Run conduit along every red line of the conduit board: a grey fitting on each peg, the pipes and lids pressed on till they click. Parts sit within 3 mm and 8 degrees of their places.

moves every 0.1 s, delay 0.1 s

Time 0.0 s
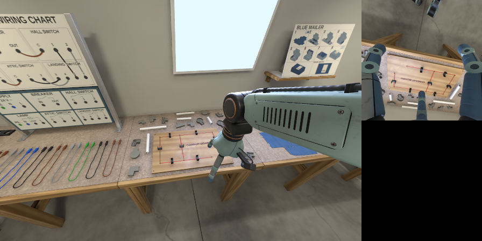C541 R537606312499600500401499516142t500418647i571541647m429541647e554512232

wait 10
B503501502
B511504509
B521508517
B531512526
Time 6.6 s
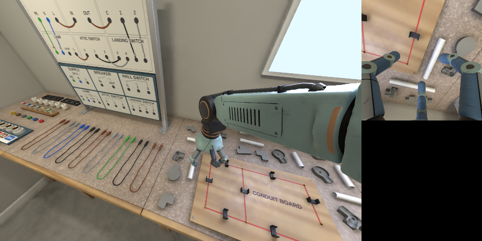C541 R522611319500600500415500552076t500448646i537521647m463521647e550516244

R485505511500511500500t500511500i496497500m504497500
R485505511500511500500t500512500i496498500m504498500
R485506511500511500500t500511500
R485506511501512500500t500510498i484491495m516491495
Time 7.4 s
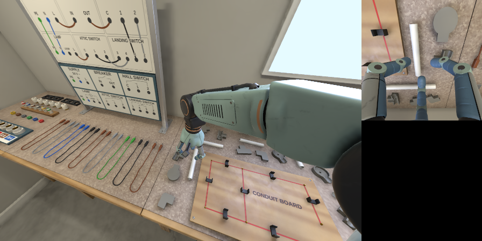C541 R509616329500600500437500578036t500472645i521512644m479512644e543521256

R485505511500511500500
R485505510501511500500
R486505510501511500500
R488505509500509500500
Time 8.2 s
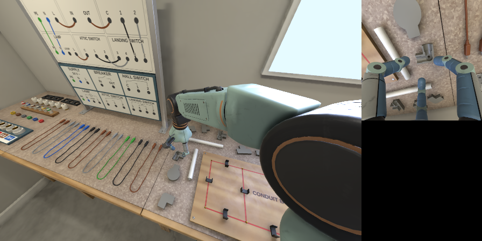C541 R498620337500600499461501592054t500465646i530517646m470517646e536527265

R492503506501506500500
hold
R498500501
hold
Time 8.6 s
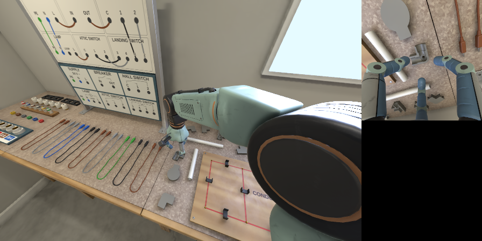C541 R496620338501600500466500594054t500465646i530517646m470517646e535528266

hold
R500509500
R500519500500500501500
R499525500
R499526499
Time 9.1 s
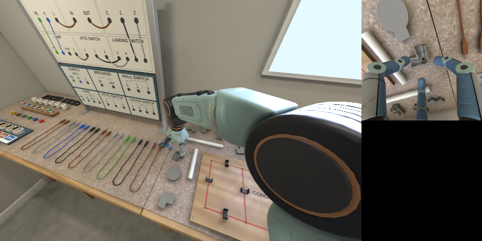C541 R496626339500600500466500594054t500465646i530517646m470517646e534530268

R499521499
R500513499
R501506500
R500502500
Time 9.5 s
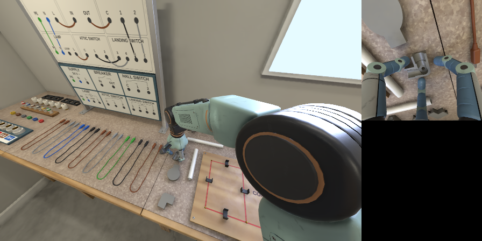C541 R495633338500600500466500594054t500465646i530517646m470517646e533531270

hold
hold
Rt500506500i495498500m505497500
Rt500512500i490495500m510494500
Ri490494500
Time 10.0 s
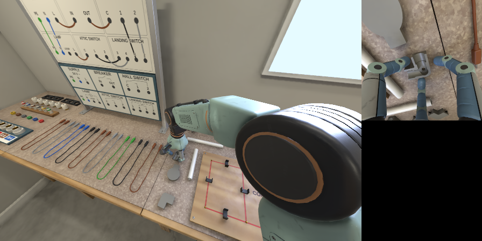C541 R495633338500600500466499594046t500470647i527516646m473515646e533531270

Rt500511500i490494500m510494500
Rt500505500i496498500m504498500
Rt500502499i498499499m503499499
Rt500505497i493496496m508495496
Rt500510496i488493494m513492494
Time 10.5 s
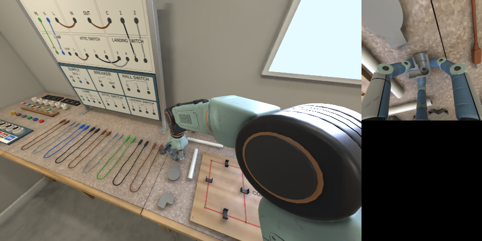C541 R495633338500600500466500594034t500476647i522513647m478513647e533531270

R501500500t500511496i487492494m514492494
R503490500t500511496
R509479499500499500500
R525477494500498500500m512492494
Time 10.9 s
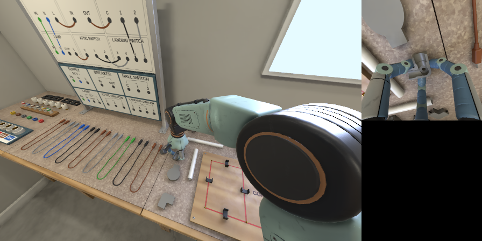C541 R496630338500600500466500594032t500477646i521512646m480512646e535529268

R541481490500497500500
R550489487499495500500
R552497486499495500500
R552501487500495499500
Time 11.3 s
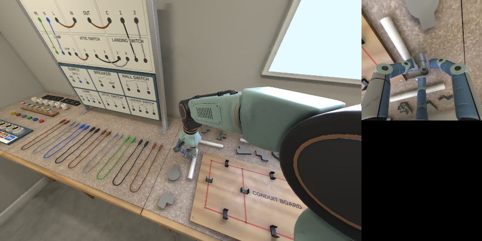C541 R514624334499600500460500592031t500477646i521512646m480512646e544523259

R550501487500496499500
R540501490499497500500
R530501492499497499500
R516500496500498499500
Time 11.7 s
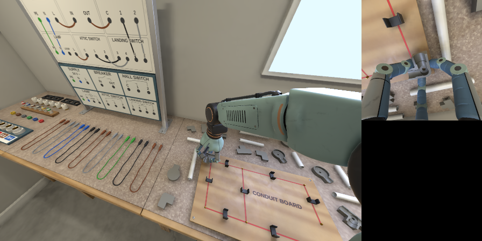C541 R534624329499600500455500589031t500477646i521512646m480512646e550519254

R505500499
hold
hold
R500506501500500499500
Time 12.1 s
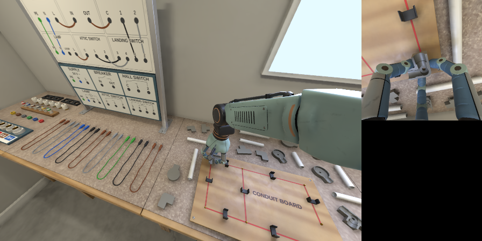C541 R537624328500600500454500589031t500477646i521512646m480512646e550519253

R500512501
R500512500
R500510500
R500508500
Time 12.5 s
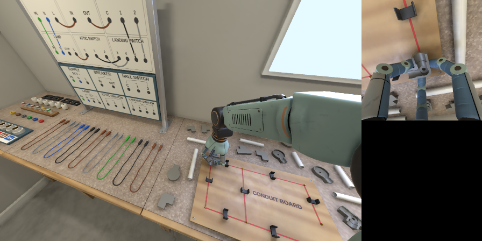C541 R537629328500600500454500589031t500477646i521512646m480512646e550520255

R500506500
R500503500
hold
hold
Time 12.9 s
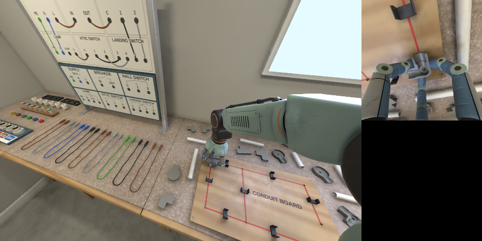C541 R537630328500600500454500589031t500477646i521512646m480512646e550521256

R500501500t500505498i494496498m506495498
R500499500t500501500i499500500m501500500
R500498500t500498500i502501500m498501500
R500495500t500496500i503502500m497502500
R500488500t500489500i509505500m491505500
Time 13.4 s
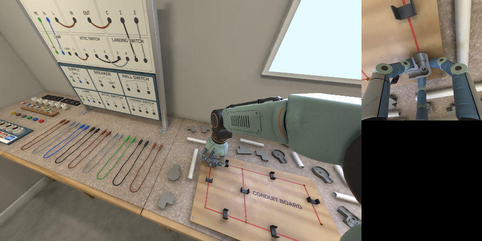C541 R537629328500600500454500589036t500475647i523513646m478513646e550520256

R500483501t500485500i512507500m489506500
R505483509500502500500t500490500i508505500m491505500
R511486520500504500500
R518491534500507500500
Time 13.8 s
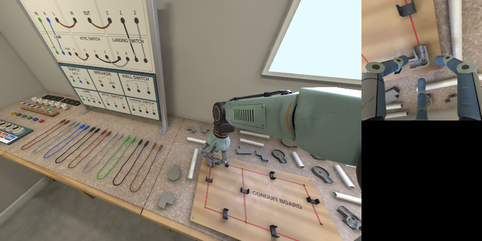C541 R539622333500600500457500590060t500462647i532519646m468519647e550520256

R524495544500509500500
R526498549500510500500
R527499550500510500500
R527499550501510499500
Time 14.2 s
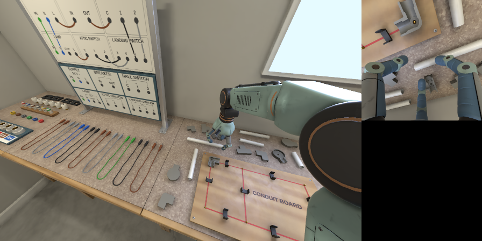C541 R550621353500600499470501595060t500462647i532519646m467519647e552530271

R526499548501509499500
R521500539501507500500
R516500529501506500500
R508499516
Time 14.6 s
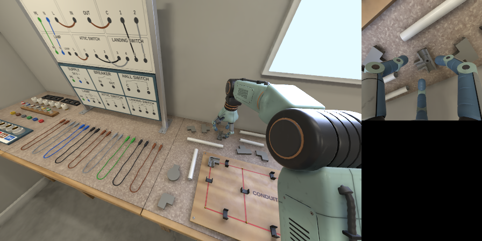C541 R560620370500600499481501598060t500462647i532519646m467519647e555543285

R502500505
hold
hold
R499509500500501500500
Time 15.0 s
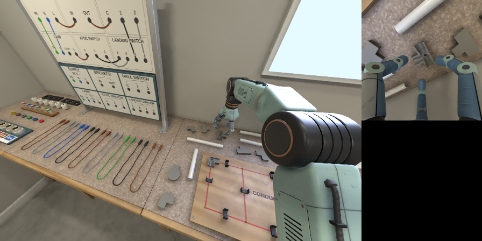C541 R560620372500600500482500598060t500462647i532519646m467519647e556544286

R498518500500502500500
R499524500
R499526500
R499522500500501500500
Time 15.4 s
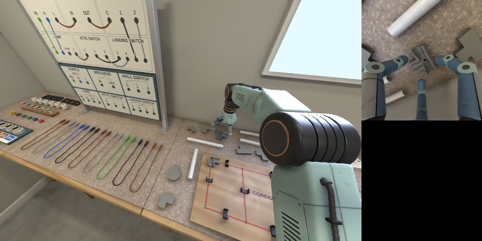C541 R560630372500600500484500599060t500462647i532519646m467519647e556546287

R500514500
R500506500
hold
hold
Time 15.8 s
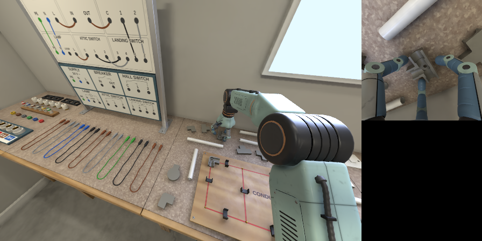C541 R560633372500600500485500599060t500462647i532519646m467519646e556547288

Rt500512500i491494501m510494500
hold
R500501499t500512500i490494500m510494500
Ri489494500m509494500
Rt500505500i495497500m504498500
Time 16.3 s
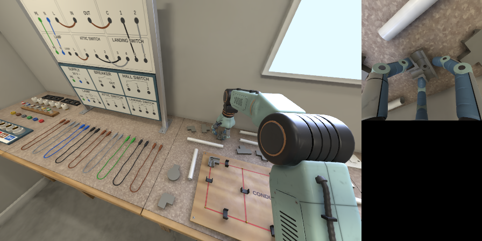C541 R559633372500600500485500599039t500474647i525515647m476514647e556547288

Rt500501500i500500499m505498500
R501502500t500503499i495497498m504499498
Rt500507497i489494496m509495496
Rt500511496i483491494m513493494
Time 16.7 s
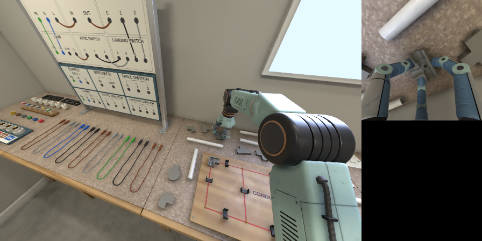C541 R559633372500600500485500599036t500476647i525514647m479512647e556547288

Rt500511495i483491493
Ri485491494m513493494
Rt500510496
R501495498500501499500m514494494
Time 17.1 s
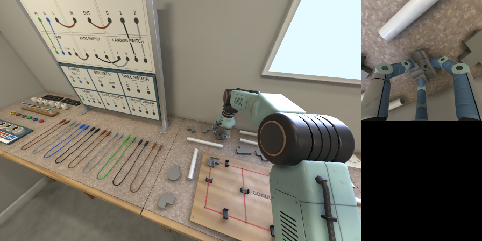C541 R559633372500600500485500599033t500477646i524514646m479511646e556547288

R502484494500504499500
R503476482500514500500
R506477465500528500500
R508484452500538500500
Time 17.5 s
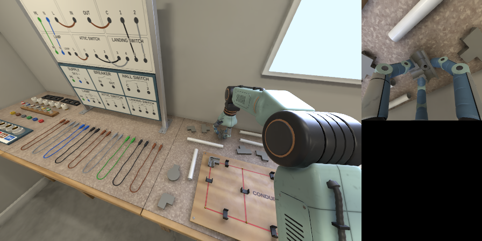C541 R561626366500600500500500600033t500477646i524514646m480511646e556538279

R509493447500542500500
R509499446500542500500
R509501446500542500500
R509501445499543500500
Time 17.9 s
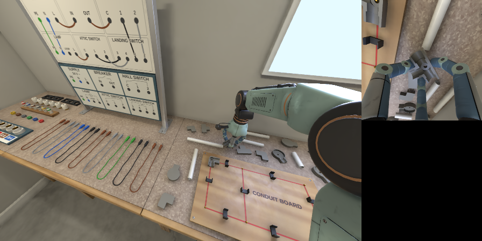C541 R565624343500600501559499581033t500477646i524514646m480511646e557524261

R508501446499543500500
R508501453500538500500
R506500463500530500500
R504500476499519500500
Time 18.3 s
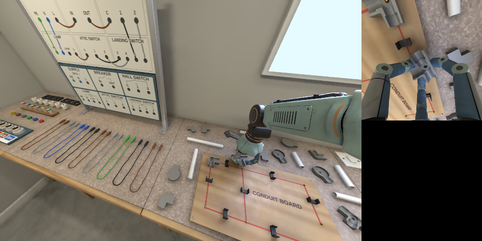C541 R568624321500600501594499533033t500477646i524514646m480511646e556516245

R501501490499508500500
R500500499499502500500
R500500501
hold
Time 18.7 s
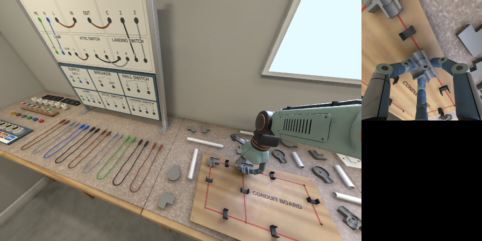C541 R569624317500600500598500521033t500477646i524514646m480511646e556516244

R501504500
R502510501500499500500
R501512501500498500500
R500511501
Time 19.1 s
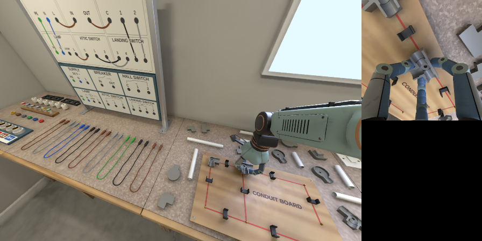C541 R569627317500600500598500522033t500477646i524514646m480511646e556516246

R500509500
R500507500
R500504500
Ri485492494m514495494
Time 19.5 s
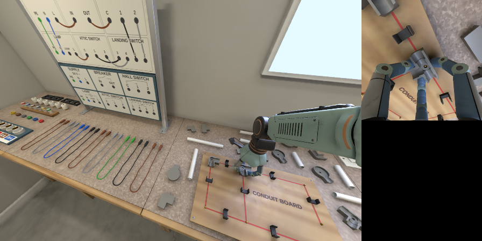C541 R569630317500600500597500523033t500477646i524514646m480511646e556517247

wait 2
R500501500t500505498i492496497m507497497
R500499500t500499500i500499500m500499500
R500497500t500498500i502501500m498501500
R500495500t500496500i503502500m497502500
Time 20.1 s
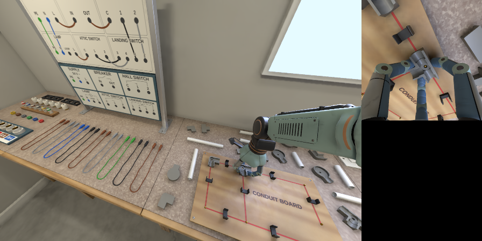C541 R569630317500600500597500523036t500476646i525514647m478511646e556517247

R500489500t500489500i509505500m490506500
R502483500500502500500t500479500i516509500m482511500
R509483503500508500500t500484500i512507500m486509500
R517486507500516500500i506503500
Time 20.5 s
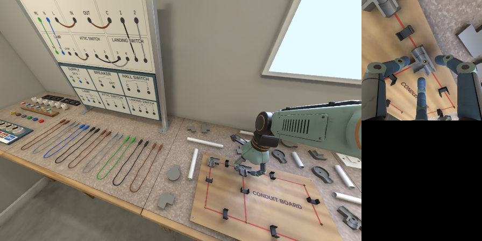C541 R571624318500600500598500518069t500458646i538522647m464520647e556516244

R527492511500527500500
R537495514500536500500i499500500
R541498516500539500500i499500500
R542499517500541499500
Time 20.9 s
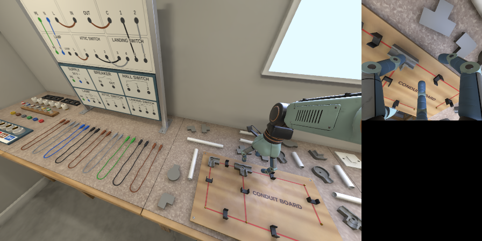C541 R586621323500600500595500469073t500456646i538522647m462522646e560519250

R543499517500541499500
R543499516500541499500
R542500516500541499500
R542500516501541499500
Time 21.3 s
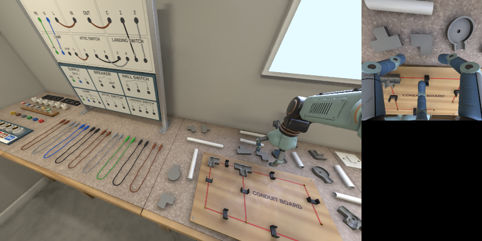C541 R605621331500600499558500418073t500456646i538522647m462522646e568524260

R541500516501540499500
R539499515500538499500
R533500513500532499500
R524500509500524499500
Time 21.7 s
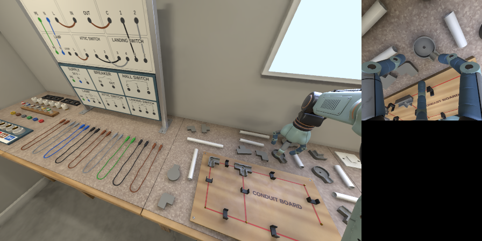C541 R621620337500600499506499400073t500456646i538522647m462522646e576532267

R512500505500513499500
hold
R500500500
hold
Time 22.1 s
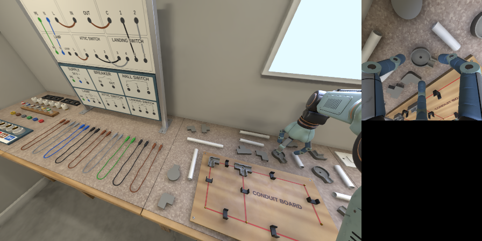C541 R625620338500600499494499400073t500456646i538522647m462522646e578534269

R500501500
R499509500501498500500
R498518501501496500500
R499524502500496500500
R499527501500496500500
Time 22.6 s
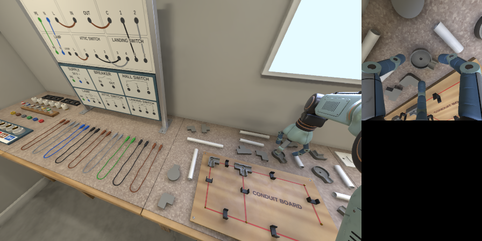C541 R624626339500600500498500400073t500456646i538522647m462522646e579535271

R499521500
R500513500
R500506500
R500502500
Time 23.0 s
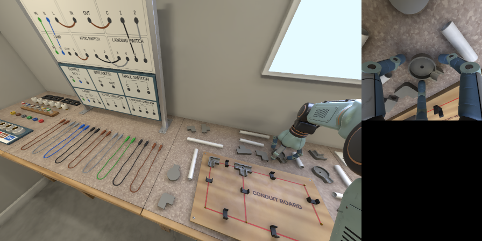C541 R624633339500600500500500400073t500456646i538522647m462522646e580537272

hold
hold
Rt500512500i490494500m510494500
hold
Rt500512500i490494500m510494500
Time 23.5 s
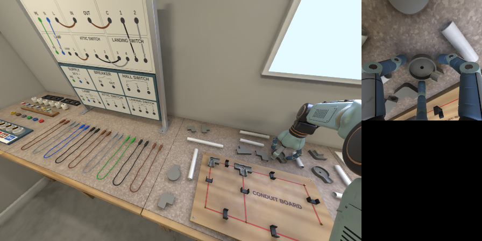C541 R624633339500600500500500400060t500464646i534519647m466519646e580537272

Rt500505500m508495500
Rt500499500i499500500m501500500
Rt500504499i494497498m504498499
Rt500508497i489494496m509495497
Rt500512496i485491495m514492495
R500495498500498500500
R500484495500494500500m513492496
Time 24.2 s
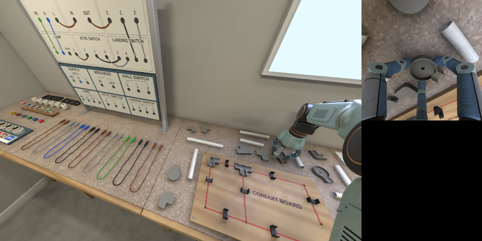C541 R624633339500600500501500400051t500469646i530517646m471517646e580536272

R499477486500484500500m513493496
R497477474500470500500
R496483466500461500500
R496490464500458500500
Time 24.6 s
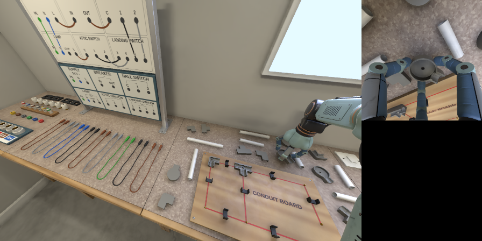C541 R623624331500600501533500406050t500469646i530517646m471516646e575528263

R497496464499457501500
R497498465499457501500
R496499464499457500500
R496499464499457500500
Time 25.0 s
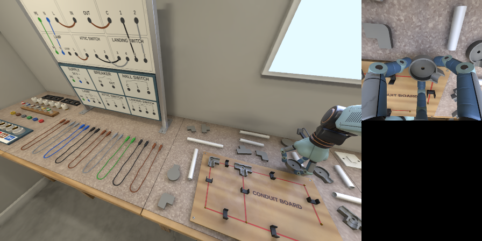C541 R622623315500600501584500445050t500469646i530517646m471516646e570521253

R496499464499457500500
R497499465499457500500
R496499464499457501500
R496499464499457501500
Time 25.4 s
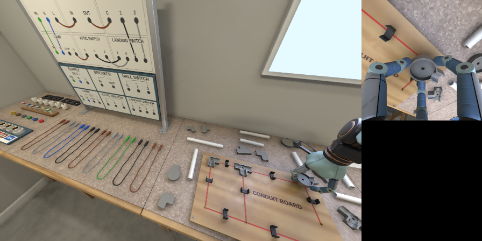C541 R620622299500600501600500508050t500469646i530517646m471516646e565517244

R496499464499457500500
R496499465500457500500
R496499465500457500500
R496501464499457500500
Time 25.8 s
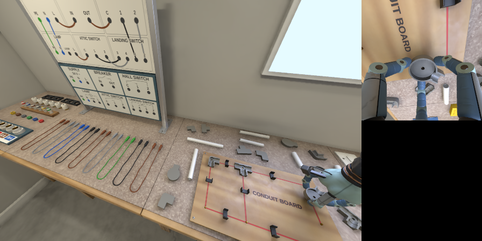C541 R619622283500600501575499566050t500469646i530517646m471516646e558514236

R497504468499462500500
R498507477499471500500
R499507486499482500500
R499503494m514494496
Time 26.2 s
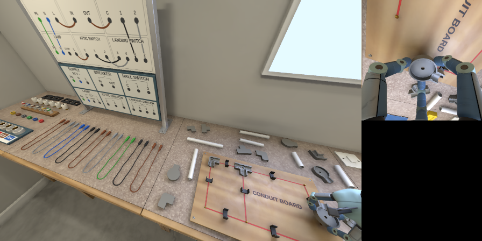C541 R618624271500600501533499594050t500469646i530517646m470516646e555513234

R500500499499498500500
Rt500506499i484495496m516497496
hold
hold
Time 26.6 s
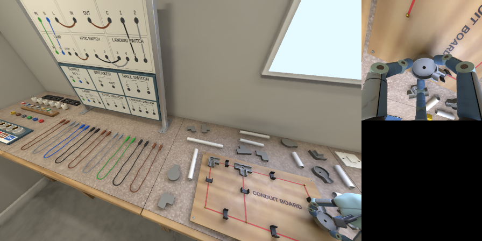C541 R617624270500600500530500596049t500473645i532516646m470515646e555513234

R501506498500498500500i483496495m516497495
R502512496500495500500m517497495
R502513497i482497495
R501510499t500504498m516497495
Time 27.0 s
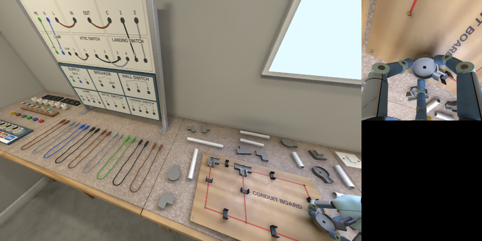C541 R618628269500600500525500597049t500473645i532516646m470516646e557513235

R500507501
R500506501
R500506500t500504499m516498496
R500506500i482498496
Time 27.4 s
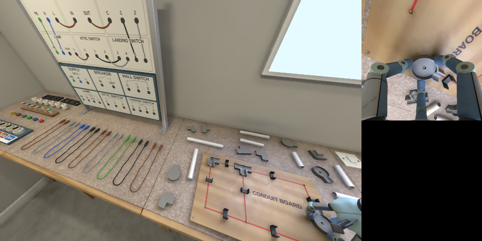C541 R618630269500600500525500597049t500473645i532516646m470516645e558514236

Rt500503499
hold
R500504500t500502499i487496497m511497497
R500501500t500501500i495499500m504500500
R500498500t500499500i501500500m499501500
R500497500t500497500i503502500m498502500
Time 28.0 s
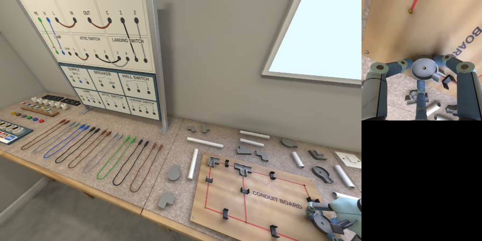C541 R618629269500600500525500597050t500471645i532516646m469516645e557513235

R500495500t500495500i504503500m496503500
R500488500t500487501i508506500m491506501
R502483502500498500500t500488501i505505500m494505501
R508487510500492500500t500491501i502503500m497503501
